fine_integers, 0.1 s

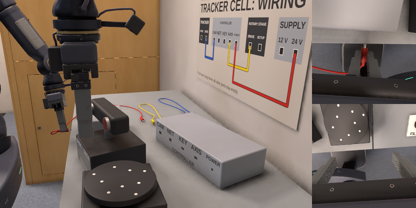R 373 -243 262, 0 0 -100, 0 -100 0, 110. L 285 248 50, 13 -31 -94, -2 -95 31, 11. Base. Camera 383 -677 415, 24 92 -30, 97 -25 0
37322,-24334,26233,-31413,29,11,11000,28522,24794,5000,28217,58,1911,1108,0,0,0

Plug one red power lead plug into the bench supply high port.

37327,-24325,26234,-31418,29,7,11000,28745,24924,5046,28217,50,1914,0,-6,-3,-4
